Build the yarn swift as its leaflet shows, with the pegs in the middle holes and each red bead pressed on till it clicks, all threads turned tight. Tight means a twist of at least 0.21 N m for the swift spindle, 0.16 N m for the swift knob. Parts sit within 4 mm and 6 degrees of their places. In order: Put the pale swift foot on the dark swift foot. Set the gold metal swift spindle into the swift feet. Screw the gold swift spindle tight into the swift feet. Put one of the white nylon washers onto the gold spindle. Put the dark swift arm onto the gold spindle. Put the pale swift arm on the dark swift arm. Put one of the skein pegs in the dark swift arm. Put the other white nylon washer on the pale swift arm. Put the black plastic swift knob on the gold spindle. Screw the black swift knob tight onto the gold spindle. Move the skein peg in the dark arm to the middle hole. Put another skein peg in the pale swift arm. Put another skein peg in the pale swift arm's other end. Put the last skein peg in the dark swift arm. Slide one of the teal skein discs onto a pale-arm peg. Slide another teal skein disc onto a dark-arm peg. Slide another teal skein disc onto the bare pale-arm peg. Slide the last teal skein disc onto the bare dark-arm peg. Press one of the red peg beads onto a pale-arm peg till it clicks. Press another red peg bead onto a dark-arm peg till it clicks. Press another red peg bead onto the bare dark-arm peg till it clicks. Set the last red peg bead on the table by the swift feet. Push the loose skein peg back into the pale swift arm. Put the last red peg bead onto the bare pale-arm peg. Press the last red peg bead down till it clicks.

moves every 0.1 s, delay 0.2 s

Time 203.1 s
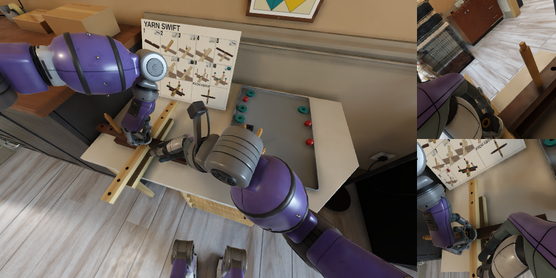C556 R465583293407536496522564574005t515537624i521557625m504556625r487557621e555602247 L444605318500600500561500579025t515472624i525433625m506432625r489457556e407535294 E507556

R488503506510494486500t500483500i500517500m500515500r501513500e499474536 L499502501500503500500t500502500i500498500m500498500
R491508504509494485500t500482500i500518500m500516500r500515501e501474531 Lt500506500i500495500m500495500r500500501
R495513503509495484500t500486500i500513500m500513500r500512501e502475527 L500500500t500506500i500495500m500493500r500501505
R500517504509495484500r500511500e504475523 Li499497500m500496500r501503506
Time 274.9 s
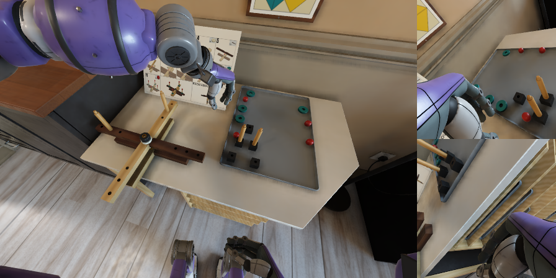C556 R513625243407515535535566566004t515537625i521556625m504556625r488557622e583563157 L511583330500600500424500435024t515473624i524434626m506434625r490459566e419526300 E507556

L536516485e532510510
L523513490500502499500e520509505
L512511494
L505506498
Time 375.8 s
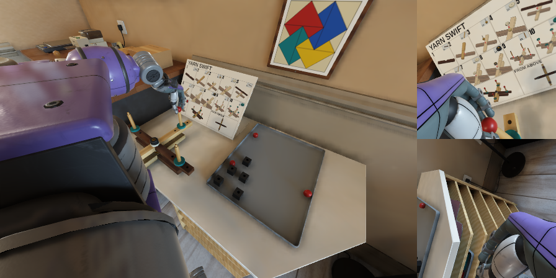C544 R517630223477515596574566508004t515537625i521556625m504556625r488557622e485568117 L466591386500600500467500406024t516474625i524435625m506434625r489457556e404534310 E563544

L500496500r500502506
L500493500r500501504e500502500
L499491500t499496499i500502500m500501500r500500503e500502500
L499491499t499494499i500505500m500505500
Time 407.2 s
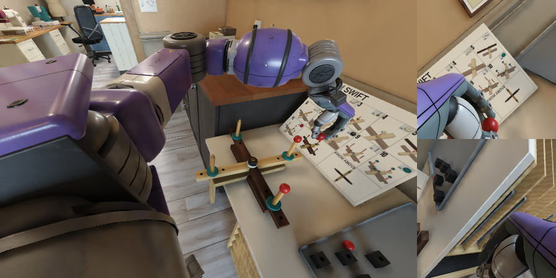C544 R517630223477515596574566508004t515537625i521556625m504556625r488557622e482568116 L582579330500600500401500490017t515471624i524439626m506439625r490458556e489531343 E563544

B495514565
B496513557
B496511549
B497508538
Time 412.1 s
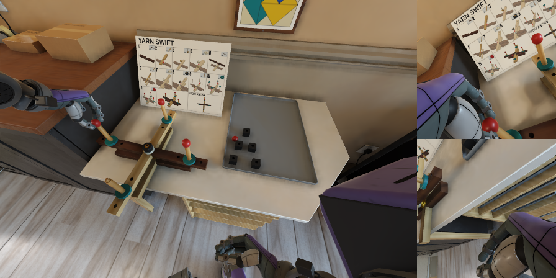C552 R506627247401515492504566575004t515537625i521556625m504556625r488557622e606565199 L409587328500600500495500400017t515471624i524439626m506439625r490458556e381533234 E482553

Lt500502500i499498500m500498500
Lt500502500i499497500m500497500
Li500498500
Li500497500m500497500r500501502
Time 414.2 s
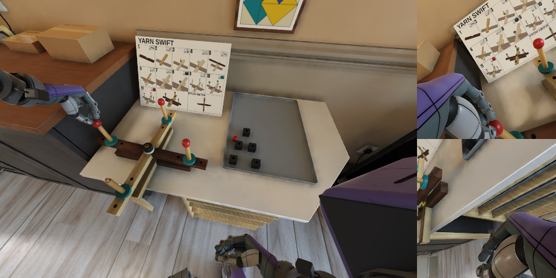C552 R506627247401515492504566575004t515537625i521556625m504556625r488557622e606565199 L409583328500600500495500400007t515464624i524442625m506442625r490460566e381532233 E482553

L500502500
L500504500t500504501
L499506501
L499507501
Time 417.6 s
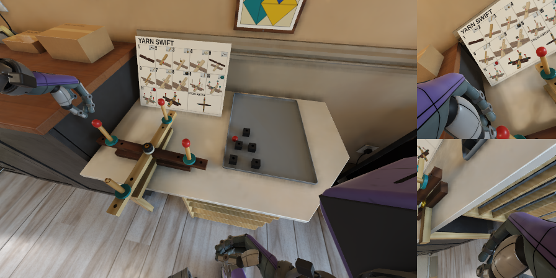C552 R506627247401515492504566575004t515537625i521556625m504556625r488557622e606565199 L409577328500600500495500400006t515464624i524442625m507442625r490460566e381529234 E482553

L515502501500503500500t500512500i500489500m500488500
L528504503500506500500t500512500i500488500m500488500
L538506505500508500500e507500517
L546508506500510500500e510499522
L551509506500511500500e511500523
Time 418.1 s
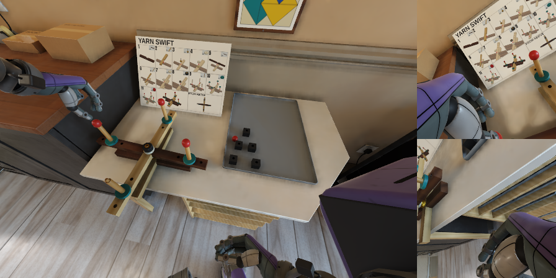C552 R506627247401515492504566575004t515537625i521556625m504556625r488557622e606565199 L417578329500600500489500401028t515475624i524432625m507431625r490460566e383530238 E482553

L553511506500511499500e513503525
L553512505500510500500e515505526
L552511506500510500500e518505528
L552512506500511500500e519505527
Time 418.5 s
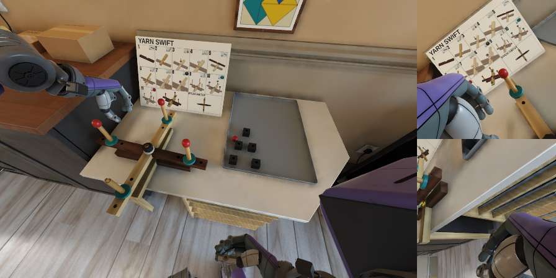C552 R506627247401515492504566575004t515537625i521556625m504556625r488557622e606565199 L435581331500600500476500403032t515476624i524430625m507429625r490460566e387530245 E482553

L552515506500511499500e522507528
L553514506501511499500e524508528
L552515506501511500500e527509528
L551516505500511500500e529510527
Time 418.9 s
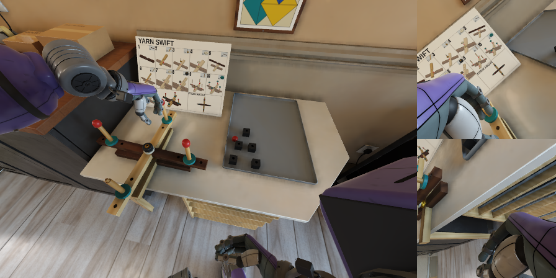C552 R506627247401515492504566575004t515537625i521556625m504556625r488557622e606565200 L456587333500600500462500408032t515476624i524430625m507429625r490460566e395532257 E482553

L550515505500510500500e530509525
L550517505500510500500e531511523
L551518506501511500500e535512523
L550518506501510499500e536512520
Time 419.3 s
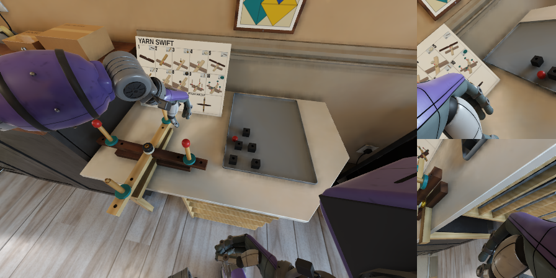C552 R506627247401515492504566575004t515537625i521556625m504556625r488557622e606565199 L478593336500600500448499415032t515476624i524430625m507429625r490460566e407536268 E482553

L551519505500510499500
L549519506500510500500
L550521506501511500500
L548521505501510500500
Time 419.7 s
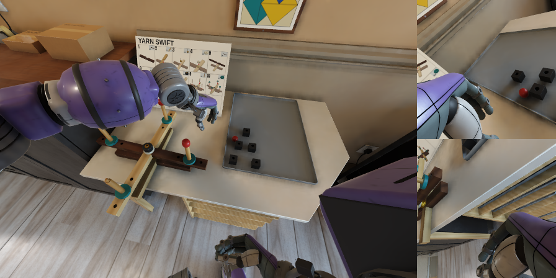C552 R506627247401515492504566575004t515537625i521556625m504556625r488557622e606565199 L499600338500600500436500423032t515476624i524430625m507429625r490460566e422541277 E482553

L542521504501509500500e540521506
L537520504500507499500e537526501
L525516503500505499500e527524498
L513511502e515516497
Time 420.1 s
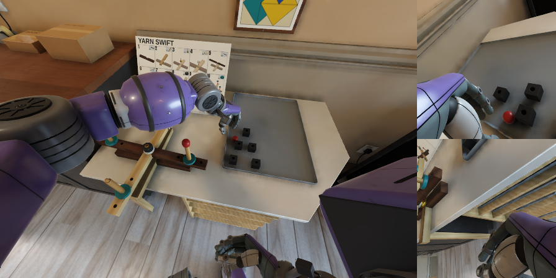C552 R506627247401515492504566575004t515537625i521556625m504556625r488557622e606565199 L518609340499600500425499433032t515476624i524430625m507429625r490460566e440548282 E482553

L505507501501501500500
hold
hold
hold
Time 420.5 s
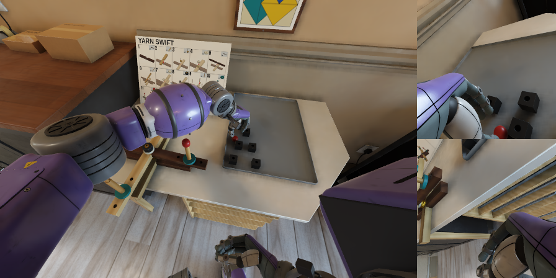C552 R506627247401515492504566575004t515537625i521556625m504556625r488557622e606565199 L526614341500600500422500437032t515476624i524430625m507429625r490460566e448555281 E482553

Le499495501
L500500500e500487504
Le500480505
Le502477506
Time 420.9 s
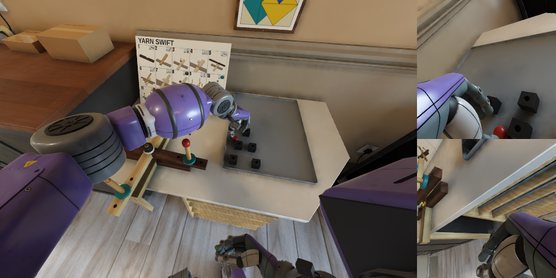C552 R506627247401515492504566575004t515537625i521556625m504556625r488557622e606565199 L526614341500600500422500437032t515476624i524430625m507429625r490460566e448555281 E482553

Le503477505
hold
Le501493501
hold
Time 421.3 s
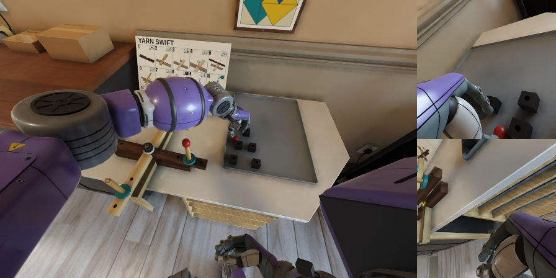C552 R506627247401515492504566575004t515537625i521556625m504556625r488557622e606565199 L526614341500600500422500437032t515476624i524430625m507429625r490460566e449545284 E482553

hold
hold
L500504500
L500510501
L499518501e503520496
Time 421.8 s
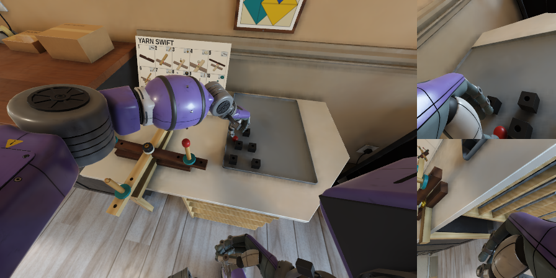C552 R506627247401515492504566575004t515537625i521556625m504556625r488557622e606565199 L526614341500600500422500437032t515476624i524430625m507429625r490460566e449544284 E482553

L499523501t500498500i500503500m500502500e503526494
L499521500t500496500i500502500m500501500r500500499e503523494
L500514500t501492498i500503499m500503499r500500497e503515496
L500506500t500499500i500501500m499500500r500500499e501507498
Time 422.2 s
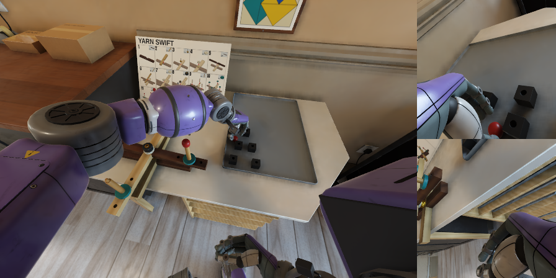C552 R506627247401515492504566575004t515537625i521556625m504556625r488557622e606565199 L525621341500600500422500437031t515476624i524430625m507430625r490460566e450551283 E482553

Lm500501500r500500501
hold
L500500500t500500501i500502500m500502500
Lt500496500i500505500m500504500
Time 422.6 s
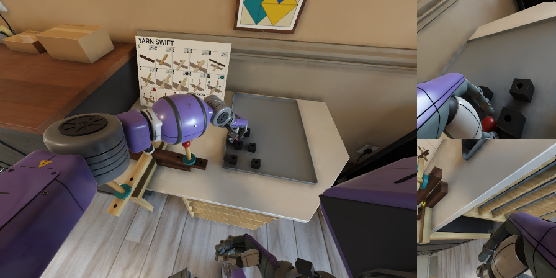C552 R506627247401515492504566575004t515537625i521556625m504556625r488557622e606565199 L525624341500600500422500437026t515473624i524432625m506431625r490460566e451555281 E482553

Lt500495500
Lt500495500i500505500m500504501
Lt500501500i500501500m500504500
Lt500501500m500502500
Lt500495498i500503499m500501499r500500499
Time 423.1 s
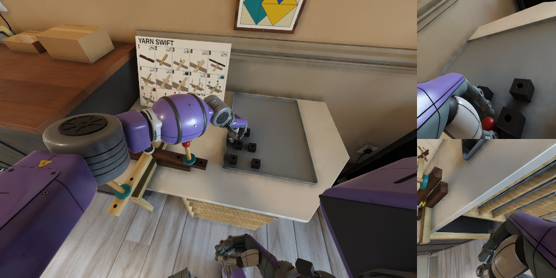C552 R506627247401515492504566575004t515537625i521556625m504556625r488557622e606565199 L525624341500600500422500437020t515470625i524436626m506435625r490460566e451555281 E482553

Lt501489498i499504499m500501499r500500497
Lt500493498i500502499m500500499
Li499503499m500502499r500500497
Lt501495499m500503499r500500497
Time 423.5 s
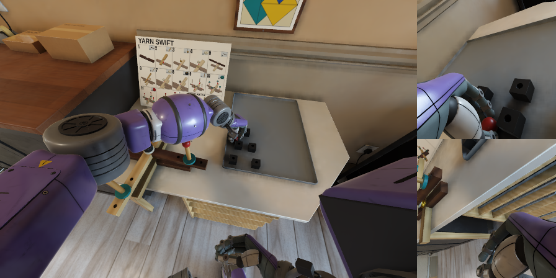C552 R506627247401515492504566575004t515537625i521556625m504556625r488557622e606565199 L525624341500600500422500437018t515470624i524437625m506436625r490460565e451555281 E482553

Li499504499
Lt501494499r500500497
Lr500499498
Rt500495501i500507502m500503501r500499499 Lr500499498
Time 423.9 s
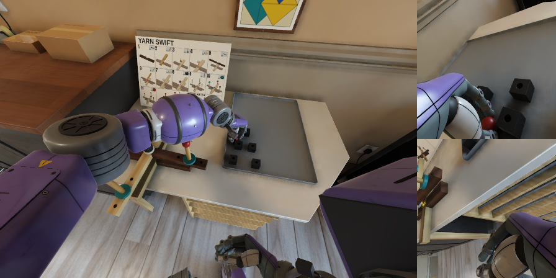C552 R506627247401515492504566575004t515537625i521556625m504556625r488557622e606565199 L525624341500600500422500437018t515470624i524437625m506436625r490460561e451555281 E482553

Rt499480503i501523504m500515503r501491492
Rt500463501i502536502m501532503r502481473
Rt500458498i502537498m502542500r502484457
Rt501469495i502528495r501492459
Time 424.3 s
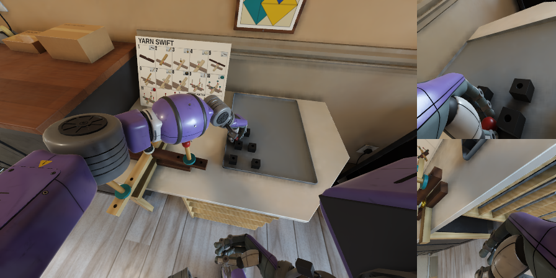C552 R506627247401515492504566575027t514526627i522571628m504565627r488551617e606565199 L525624341500600500422500437018t515470624i524437625m506436625r490459559e451555281 E482553

Ri501515496m502520496r500502473
Rt500494498m501509498r500502488
Rr500502495
Lr500499499
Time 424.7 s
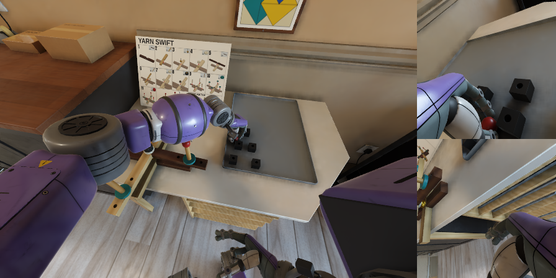C552 R506627247401515492504566575096t515489623i524605624m506604626r490539569e606565199 L525624341500600500422500437018t515470624i524437625m506436625r490459559e451555281 E482553

hold
Lt501493498
hold
hold
Lr500500499
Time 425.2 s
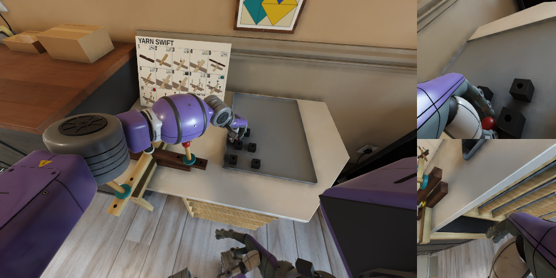C552 R506627247401515492504566575096t515488623i524606624m506607625r490541566e606565199 L525624341500600500422500437018t515470624i524437625m506436625r490458558e451555281 E482553

hold
Li500504499m500503499
Lt500492498
hold
Lr500499499
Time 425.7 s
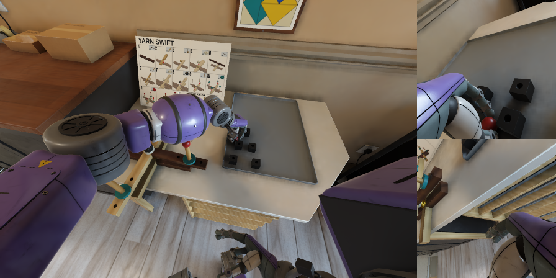C552 R506627247401515492504566575096t515488623i524606624m506607625r490541566e606565199 L525624341500600500422500437018t515469624i524437625m507436625r490458557e451555281 E482553

Lt501492498
Li499504499m499504499
hold
hold
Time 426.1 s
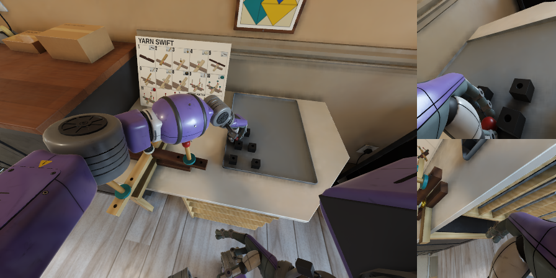C552 R506627247401515492504566575096t515488623i524606624m506607625r490541566e606565199 L525624341500600500422500437017t515469624i524437625m507436625r490457556e451555281 E482553

hold
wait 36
Lt501493498i499505499m501504498
hold
hold
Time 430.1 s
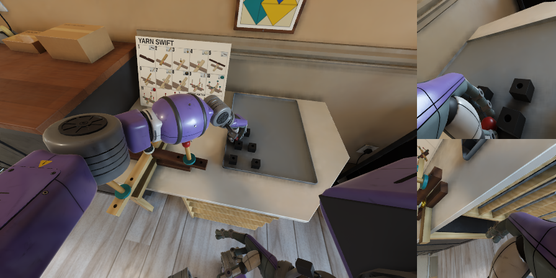C552 R506627247401515492504566575096t515488623i524606624m506607625r490541566e606565199 L525624341500600500422500437017t515469624i524437625m506436625r490457556e451555281 E482553

hold
hold
hold
hold
hold
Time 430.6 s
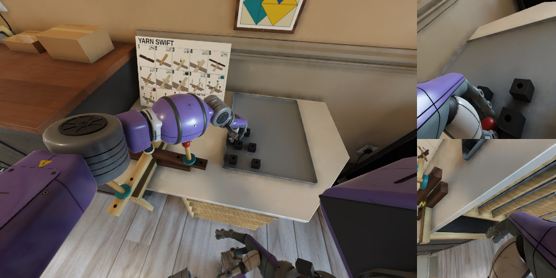C552 R506627247401515492504566575096t515488623i524606624m506607625r490541566e606565199 L525624341500600500422500437017t515470624i524438625m507437625r490457556e451555281 E482553

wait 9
Lt502491498
hold
hold
hold
hold
hold
hold
hold
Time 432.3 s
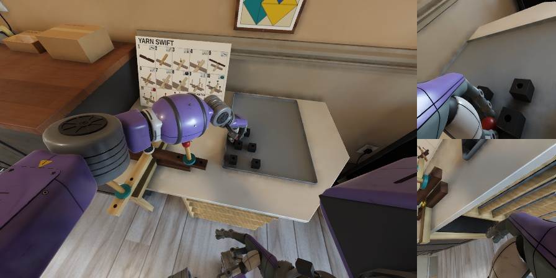C552 R506627247401515492504566575096t515488623i524606624m506607625r490541566e606565199 L525624341500600500422500437017t516470624i524438625m507437625r490457556e451555281 E482553

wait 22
Lt500492498m499502499
hold
hold
hold
hold
hold
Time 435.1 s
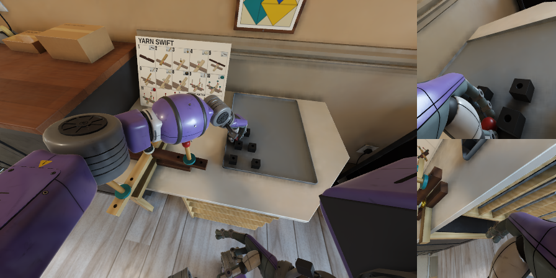C552 R506627247401515492504566575096t515488623i524606624m506607625r490541566e606565199 L525624341500600500422500437017t515470624i524438625m506436625r490457556e451555281 E482553

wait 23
Li499505498
hold
hold
hold
hold
hold
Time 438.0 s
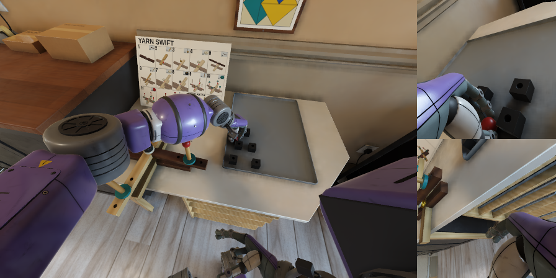C552 R506627247401515492504566575096t515488623i524606624m506607625r490541566e606565199 L525624341500600500422500437017t515470624i524438625m506437625r490457556e451555281 E482553

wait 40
Lt502492499
hold
hold
hold
hold
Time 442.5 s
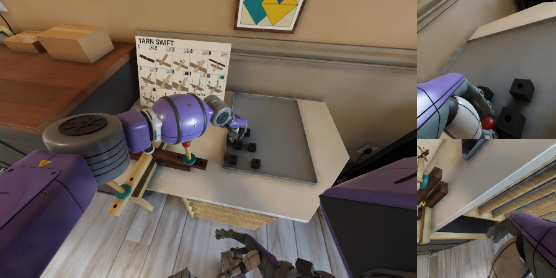C552 R506627247401515492504566575096t515488623i524606624m506607625r490541566e606565199 L525624341500600500422500437017t515470625i524438625m506437624r490457556e451555281 E482553

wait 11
Lt501491497m501502500
hold
hold
hold
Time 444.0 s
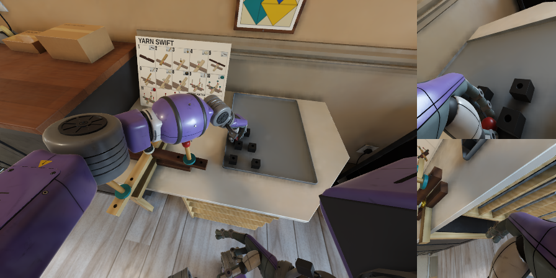C552 R506627247401515492504566575096t515488623i524606624m506607625r490541566e606565199 L525624341500600500422500437017t515469625i524438625m506436625r490457556e451555281 E482553

hold
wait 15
Lt502492498
hold
hold
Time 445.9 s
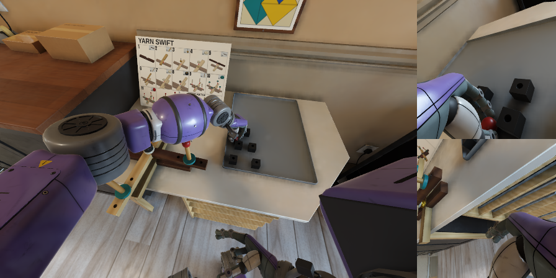C552 R506627247401515492504566575096t515488623i524606624m506607625r490541566e606565199 L525624341500600500422500437017t515469624i524438625m507436625r490457556e451555281 E482553

hold
hold
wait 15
Lt502492498m499503499
hold
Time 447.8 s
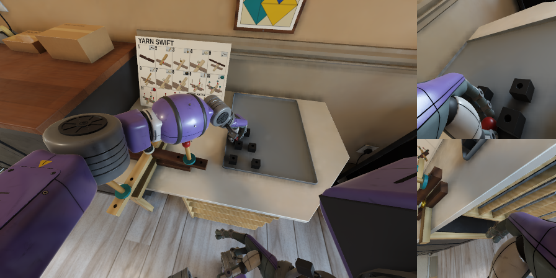C552 R506627247401515492504566575096t515488623i524606624m506607625r490541566e606565199 L525624341500600500422500437017t515469624i524438625m507436625r490457556e451555281 E482553

hold
hold
hold
hold
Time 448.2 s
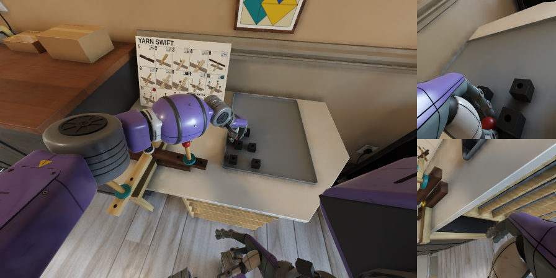C552 R506627247401515492504566575096t515488623i524606624m506607625r490541566e606565199 L525624341500600500422500437017t516469624i524438625m506437625r490457556e451555281 E482553

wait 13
Lt500492498i499504499
hold
hold
hold
hold
hold
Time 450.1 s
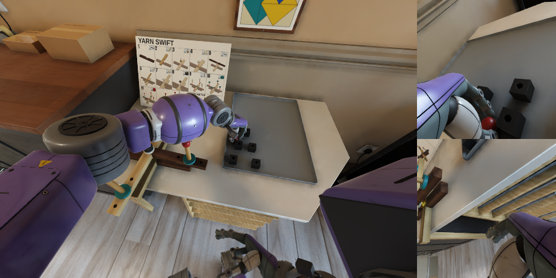C552 R506627247401515492504566575096t515488623i524606624m506607625r490541566e606565199 L525624341500600500422500437017t515469624i523437625m506436625r490457556e451555281 E482553

hold
hold
hold
hold
hold
hold
hold
hold
hold
hold
hold
hold
hold
hold
hold
hold
hold
hold
hold
hold
hold
hold
hold
hold
hold
hold
hold
hold
Lt500492498m500504498
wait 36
Lt500492498m500503499
hold
hold
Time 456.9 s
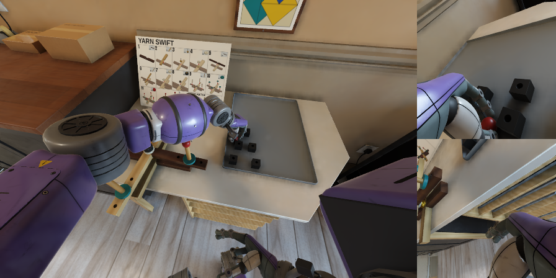C552 R506627247401515492504566575096t515488623i524606624m506607625r490541566e606565199 L525624341500600500422500437017t515469624i523438625m506437625r490457556e451555281 E482553

hold
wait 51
Lt502492498
hold
hold
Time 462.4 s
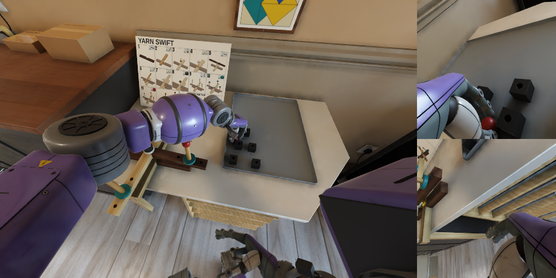C552 R506627247401515492504566575096t515488623i524606624m506607625r490541566e606565199 L525624341500600500422500437017t514469624i523438625m506436625r490457556e451555281 E482553

hold
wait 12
Lt500492498
hold
hold
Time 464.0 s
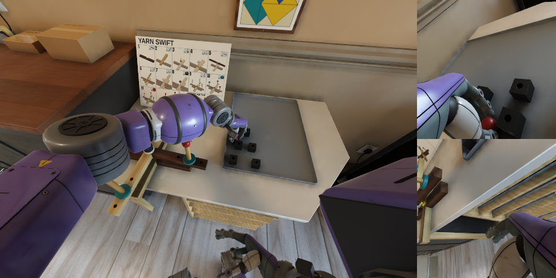C552 R506627247401515492504566575096t515488623i524606624m506607625r490541566e606565199 L525624341500600500422500437017t515469624i523438625m506437625r490457556e451555281 E482553

hold
hold
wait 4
L500493500e497501500
L499484499e493501500
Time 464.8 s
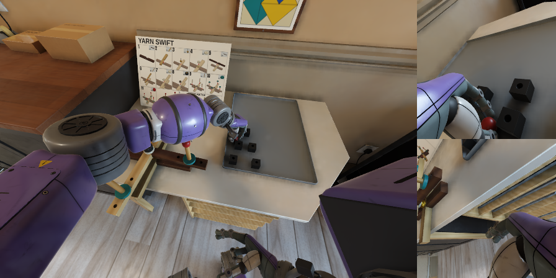C552 R506627247401515492504566575096t515488623i524606624m506607625r490541566e606565199 L525624341500600500422500437017t515469624i523438625m506437625r490457556e451555281 E482553

L495472497e485498499
L489463493e477491500
L480460488
R499499501t500508502i500493502m500497500 L472461482
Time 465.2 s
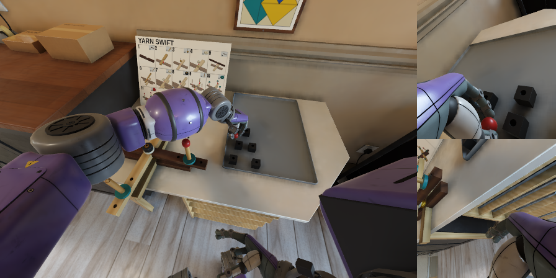C552 R506627247401515492504566575096t515488623i524606624m506607625r490541566e606565199 L524616340500600500422500437017t515469624i523438625m506437625r490457556e448555281 E482553

R495495506502500502500t500514502i500487502m500491500 L466461478
R491489512505499504500t500516501i500485501m500488500 L463464476
R484479521510498506500t500512500i500489500m500488500 L462465476
R479471528513497508500t500510500i500491500m500488500 L462465475e458478484
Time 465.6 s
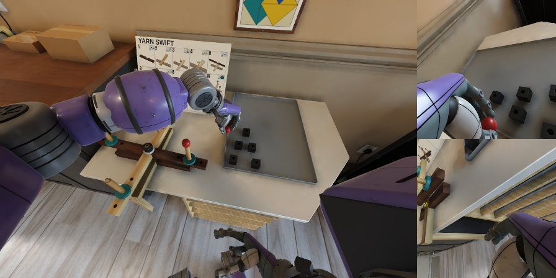C552 R505626249401513492502565576086t515497625i524596626m506601625r490541566e606566200 L513600333500600501422501437017t515469624i523438625m506437625r490457556e432548280 E482553

R476466531514497509500t500512500i500489500m500488500 L462465475e459476481
R476464531514496509500t500514500i500489500m500488500 L461466474
R477462530515495509500t500511500i500490500m500488500 L460471474
R477460529515494509500t500510500i500488500m500488500 L458474473
